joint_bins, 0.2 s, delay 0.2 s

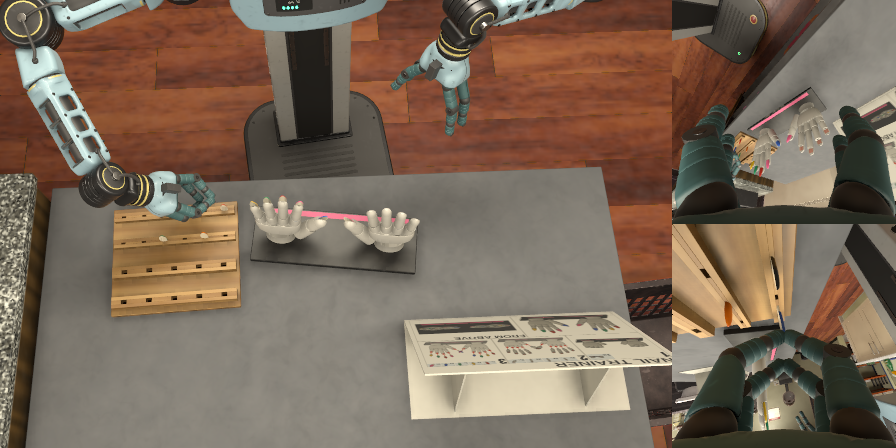R joints 79 83 -103 103 -49 63 10, 388 -276 93, -6 69 -72, -98 9 18, 0, tips 19 -5 129, 19 6 130, -19 4 130, -19 -5 130. L joints 85 70 -61 139 103 -93 -74, 343 174 276, 15 -21 -97, 81 58 0, 112, tips 18 66 131, 19 -66 131, -19 -66 131, -19 66 131. Torso joints 720. Base. Camera 994 -103 1445, -35 6 -93, 16 99 0

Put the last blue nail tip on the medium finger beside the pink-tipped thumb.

130 129 129 130 127 130 131 0 128 128 128 128 128 128 128 128 128 128 128 128 128 128 128 128 128 128 128 255 128 128 128 128 128 128 128 128 128 128 128 128 128 128 128 128
